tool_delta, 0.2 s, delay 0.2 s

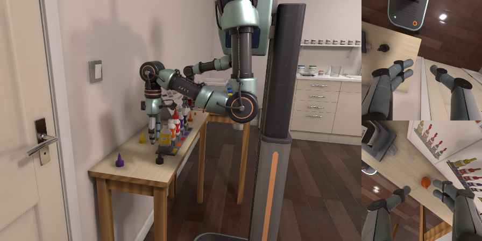R 63 408 1696, 0 100 -1, -52 1 85, 45, tips 0 -31 145, 12 30 147, -12 31 146. L -91 330 892, 0 100 0, -2 0 -100, 34, tips 0 26 145, 12 -25 146, -12 -25 146. Base. Camera 513, 1 28 96, 100 -2 0

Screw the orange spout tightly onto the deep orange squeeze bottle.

R478510518499500491501t500499500i500500500m500501500 L500500500500500500501t500501500i500500500m500500500 B500500500
